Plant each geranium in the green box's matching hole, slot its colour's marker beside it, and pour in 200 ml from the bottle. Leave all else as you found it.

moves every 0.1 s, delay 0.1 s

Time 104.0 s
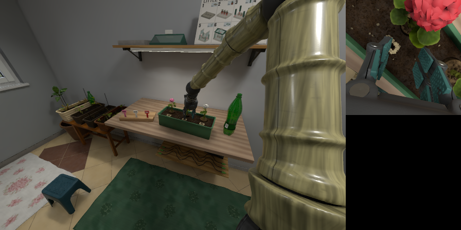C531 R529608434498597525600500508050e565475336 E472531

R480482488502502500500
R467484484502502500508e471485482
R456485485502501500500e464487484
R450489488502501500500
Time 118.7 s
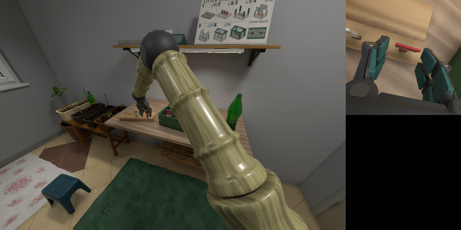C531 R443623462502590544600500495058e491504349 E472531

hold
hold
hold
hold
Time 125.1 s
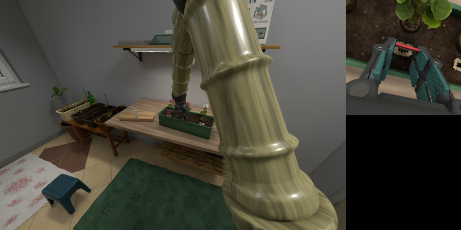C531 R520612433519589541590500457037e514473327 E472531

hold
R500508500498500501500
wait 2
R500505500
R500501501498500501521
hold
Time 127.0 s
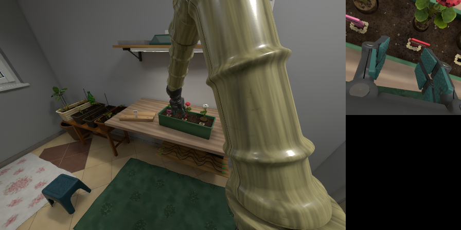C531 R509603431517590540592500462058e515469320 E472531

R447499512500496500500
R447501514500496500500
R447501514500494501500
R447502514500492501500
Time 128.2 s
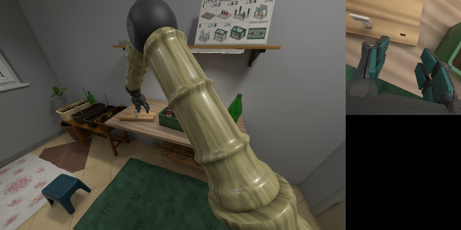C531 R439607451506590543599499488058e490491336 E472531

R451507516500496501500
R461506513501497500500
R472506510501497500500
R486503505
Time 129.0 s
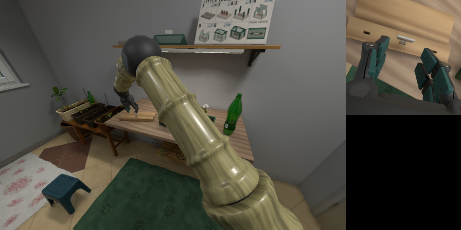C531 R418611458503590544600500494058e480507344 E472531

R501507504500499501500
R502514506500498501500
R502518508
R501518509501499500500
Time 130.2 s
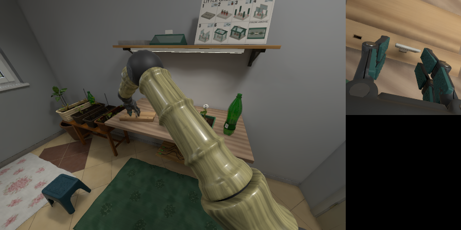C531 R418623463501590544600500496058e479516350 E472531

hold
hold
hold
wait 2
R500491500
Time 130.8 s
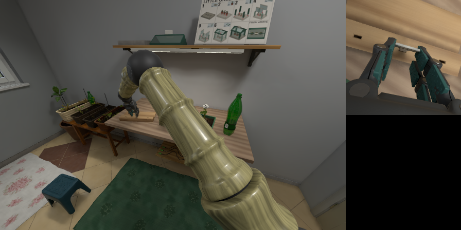C531 R418623463501590544600500496037e479516350 E472531

R500482500
R502479498500501500500
R506481496500502500500e501488492
R518480491500504500500
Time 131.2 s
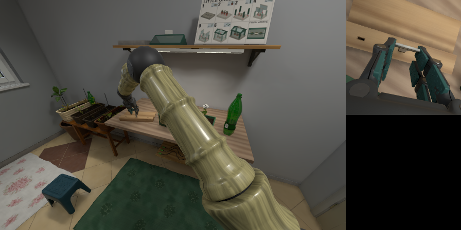C531 R418617463501590544600500496037e480513349 E472531

R530478484500505500500
R540476479499504500500
R544477478499503500500
R544479477499503499500
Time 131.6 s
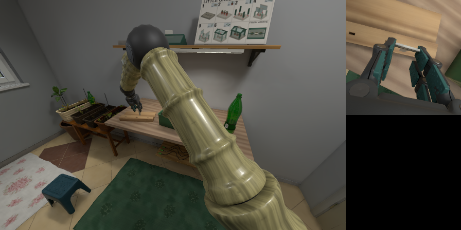C531 R430608457504590544600501490037e486500342 E472531

R543480476499503499500
R545480477499503499500
R546480478499503500500e523470476
R547481478499503500500e524472475
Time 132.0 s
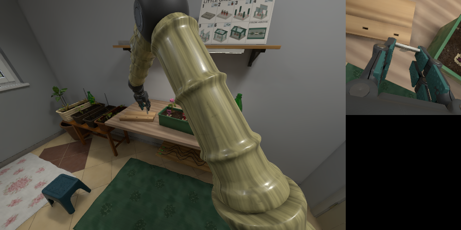C531 R447600448505590544599501487037e497484332 E472531

R546481478500503499500e526474477
R547482479500503499500e527476478
R548484481499503499500e528478479
R549486482499503500500e529481481
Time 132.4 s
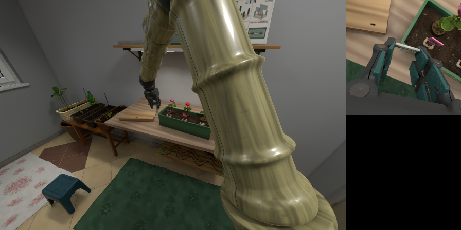C531 R468591439507590544598501482037e508472321 E472531

R550489484499503500500
R551493485499503499500
R552498487500504499500
R552502488500505499500
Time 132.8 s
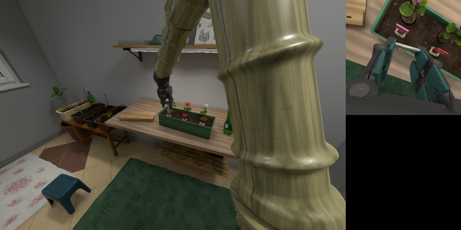C531 R490585432509590543598501478037e521464313 E472531

R552505488499506500500
R551508488499506500500
R552510489500506499500e511496495
R551512489500506499500e507497497
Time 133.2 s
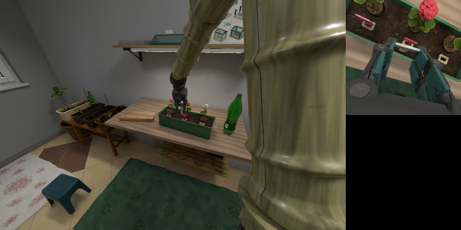C531 R516587426512590542595501470037e532460309 E472531

R550513489500506499500
R550515489500506499500
R547517490500506499500
R535517492500505500500
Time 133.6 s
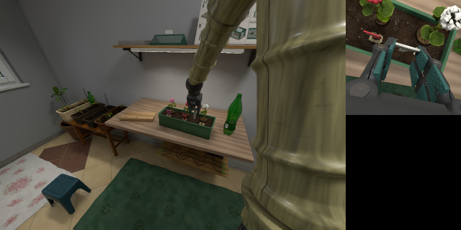C531 R536593422516590541593501463037e537460309 E472531

R521516495
R510509498500501499500
hold
hold
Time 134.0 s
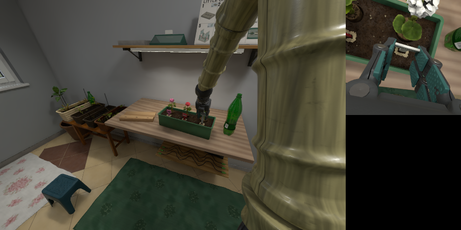C531 R550600419518590540590501457037e539461312 E472531

hold
hold
R500502500
R499503499
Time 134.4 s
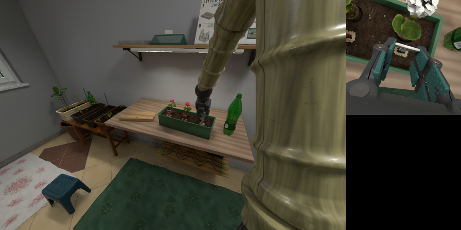C531 R550600419519590540590500457037e538461312 E472531

R499505499
R500505499
R500505500
R500505500
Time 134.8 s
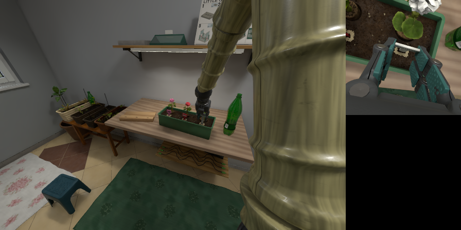C531 R550602419519590540590500457037e537462314 E472531

R500506499
R500507500
R500508500
R500509500
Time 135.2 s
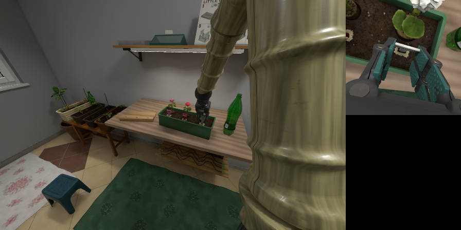C531 R550603419519590540590500457037e536462315 E472531

R500510500
R500509500
R500509500
R500509500
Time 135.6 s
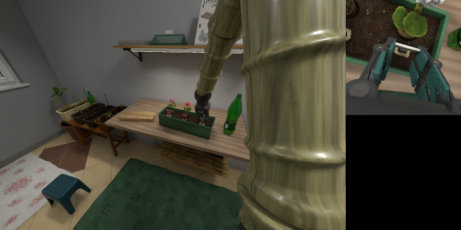C531 R550606419519589540590500457037e534463317 E472531

R500509500
R500509500
R500510500
R500510500
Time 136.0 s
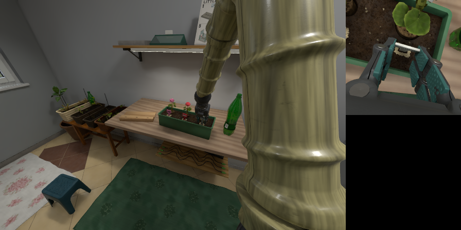C531 R550608419519589540590500457037e533464318 E472531

R500510500
R500509500
R500509500
R500509500
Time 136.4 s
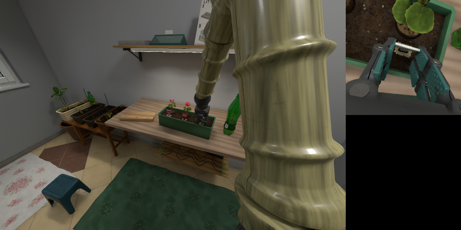C531 R550611419519589540590500457037e532465320 E472531

R500510500
R500510500
R500510500
hold
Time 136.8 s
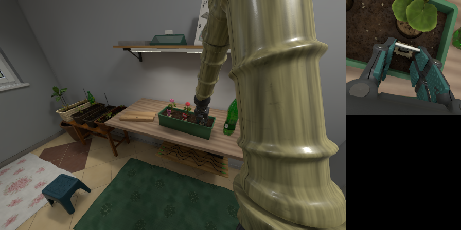C531 R550612419519589541590500457037e530466322 E472531

R500501501499500500500
hold
hold
hold
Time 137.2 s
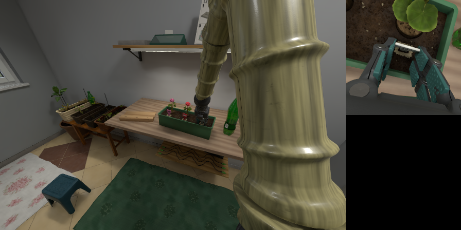C531 R550612419519589540590500457037e531466321 E472531

hold
hold
R499500500499500501500
R499500500499500501521
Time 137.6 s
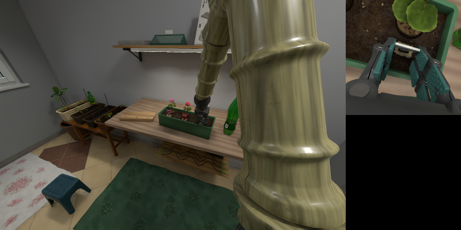C531 R550612419519589540590500457037e531466321 E472531

hold
hold
R500499500
hold
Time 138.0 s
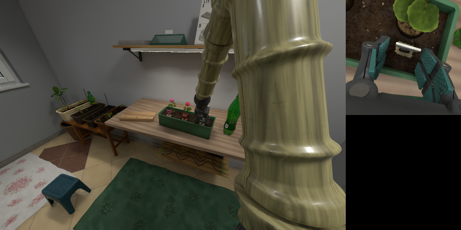C531 R550612419519590540590500457058e533466321 E472531

hold
hold
R497489495
R496480491
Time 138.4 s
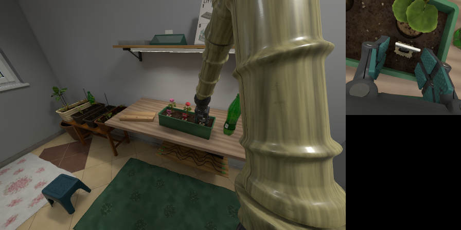C531 R550612418518590539590500457058e533466321 E472531

R496479490502499499500
R498484492504498498500
R504483492507495496500
R513479488511493495540
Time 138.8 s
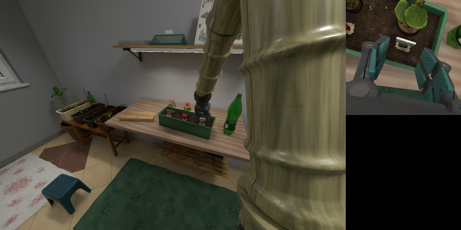C531 R549603415519588544592500460058e532462312 E472531

R528479484513492495540
R540483483513492495540
R548491486512492496536
R551498489512492496500e497505512
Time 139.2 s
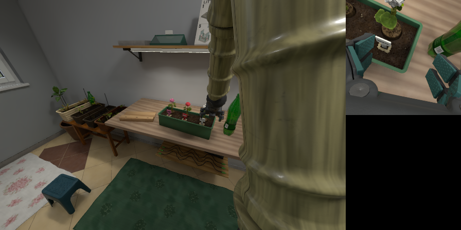C531 R563595408518576562596500472104e522459301 E472531

R552504493512492497500
R552509496512493497500
R552513497513492497500e510522553
R550515497514491497500e513530564
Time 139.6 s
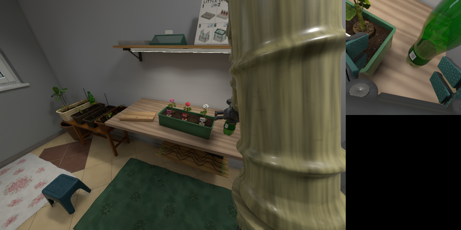C531 R586597406512563577599501484112e527462311 E472531

R543516498515491498500e526533563
R537517497515490498500e547530553
R529518495515489499500e554530546
R520517495516489500500e546536547
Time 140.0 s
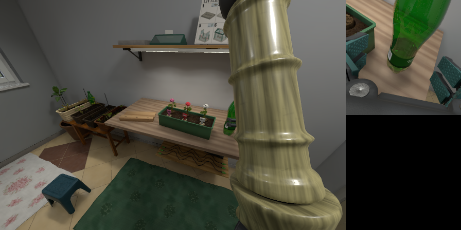C531 R604604404500544590600500500112e540474336 E472531

R512516496516490501500e548536540
R508516496515489501500e557532528
R506514496515488502500
R504511498514489503500
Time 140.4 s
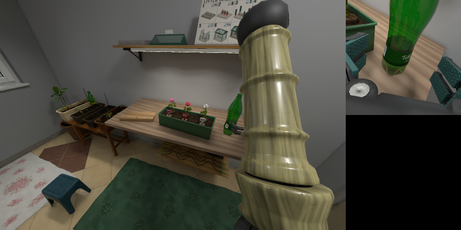C531 R609610402486526596599500515112e562488352 E472531

R501507501511491503500
R500503501508493502500
hold
R499499500502499500500
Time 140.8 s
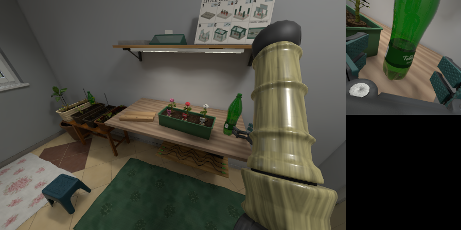C531 R610613402472509596596500528112e578498356 E472531

hold
hold
hold
hold
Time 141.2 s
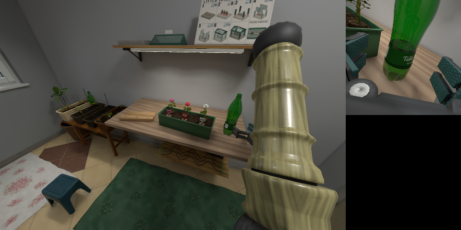C531 R610613402471507595596499529112e580499357 E472531

R497501510
R494502521500500501500e497500501
R492502528e496499501
R492502529e494500502
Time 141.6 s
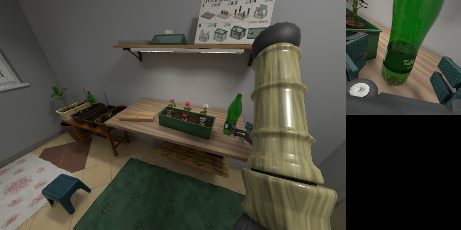C531 R609614408471507595596500529112e579499357 E472531

R491501528e493501504
R491501526e492501504
R493501521e494501503
R495501516
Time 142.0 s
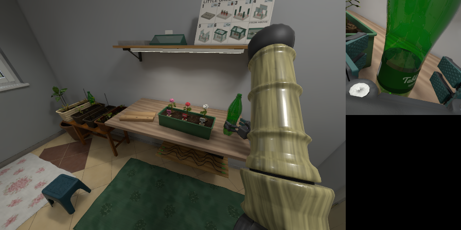C531 R605615421471507595596500529112e577499358 E472531

R496500512
R497500510
R498500506
hold
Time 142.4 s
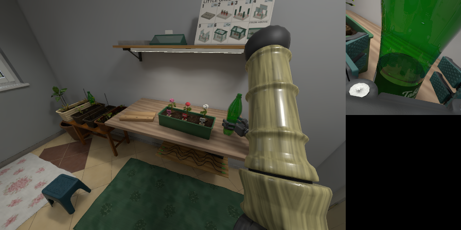C531 R603615426471507595596500529112e575500360 E472531

hold
R499499499500500500460
R499499499500500500460
R500499499500500500460
R500499500500500500465
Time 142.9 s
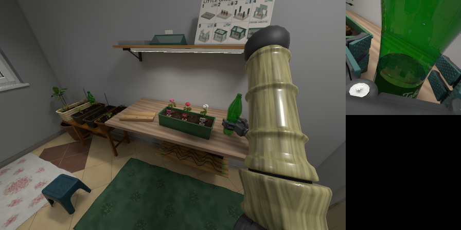C531 R603615426471507595596500529096e574500360 E472531

hold
hold
hold
hold
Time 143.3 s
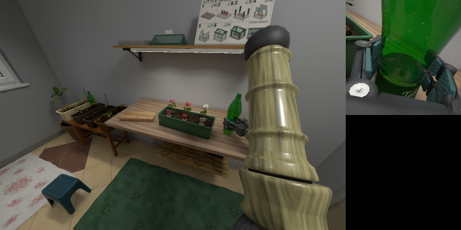C531 R603615426471507595596500529070e574500360 E472531

hold
hold
hold
R500499500
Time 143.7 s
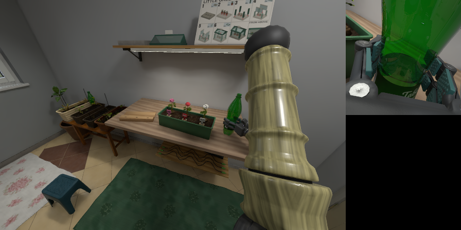C531 R603615426471507595596500529070e574500360 E472531

hold
hold
hold
R499489499500500500505
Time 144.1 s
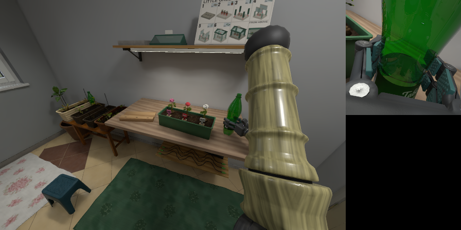C531 R603615426471507595596501529070e574500360 E472531

R498477498e492482487
R491463495499498503500e488472478
R483453490499495506500e484466471
R475451487498493509500e484464467
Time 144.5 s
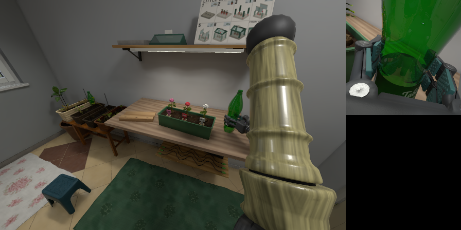C531 R602607425470507595595503530070e571493354 E472531

R469453485497492511500e486465465
R465458484496490513500e484469467
R462465484495489514500e468479478
R456475485494489514500e467485485
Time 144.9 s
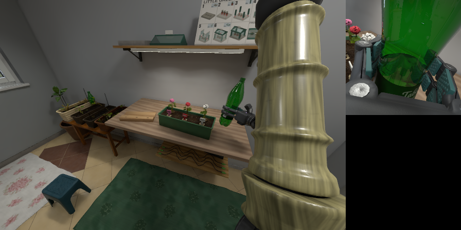C531 R590587419457506590589520541070e564478339 E472531

R449484487493489513500e480487484
R448494488493490514500e491490487
R447503490492490514500e496496494
R445511492491489513500e497500500
